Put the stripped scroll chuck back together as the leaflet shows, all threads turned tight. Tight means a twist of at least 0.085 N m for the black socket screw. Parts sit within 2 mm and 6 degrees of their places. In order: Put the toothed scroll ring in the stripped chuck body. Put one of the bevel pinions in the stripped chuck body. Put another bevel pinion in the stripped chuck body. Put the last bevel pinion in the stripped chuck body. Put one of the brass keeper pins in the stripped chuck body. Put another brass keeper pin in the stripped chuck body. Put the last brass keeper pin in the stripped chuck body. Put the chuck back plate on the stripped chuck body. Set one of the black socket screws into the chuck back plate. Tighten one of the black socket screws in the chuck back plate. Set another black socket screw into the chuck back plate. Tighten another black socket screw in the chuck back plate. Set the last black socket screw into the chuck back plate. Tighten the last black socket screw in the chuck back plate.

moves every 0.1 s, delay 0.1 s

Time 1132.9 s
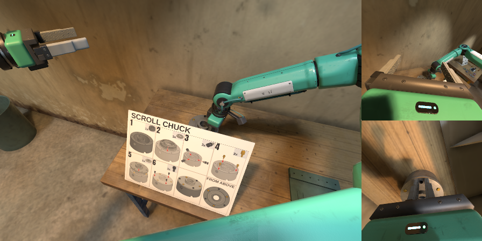C550 R538653364499600500446500416017e612550333 L441544354580507559560486421110e351590258

hold
hold
R501500499
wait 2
R500500499
hold
R500499499500501500483
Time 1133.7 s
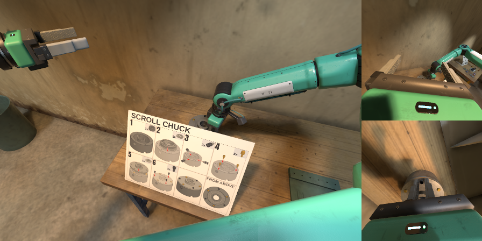C550 R538654364499600501445500416017e612550334 L441544354580507559560486421110e350590258

R500499499500507500500
R501499499500517500500
R501499499500535500500
R500499499500550500500e499502501
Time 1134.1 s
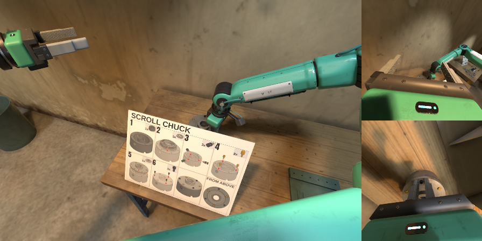C550 R538654364500600500436500423017e612550334 L441544354580506559560486421110e351590258

R500499499500557500500
R500499499500558500500e498501501
R500499499500559500500
R500499499500559500500
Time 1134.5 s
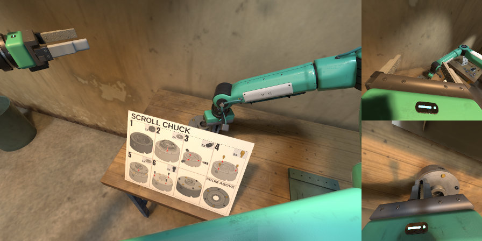C550 R538654364500600501400500492009e612551333 L441544354580507559560486421110e350591258

R499499499500559501500e501502500
R499499499500559501500
R499499499500559501500
R499499499500559501500e500504500
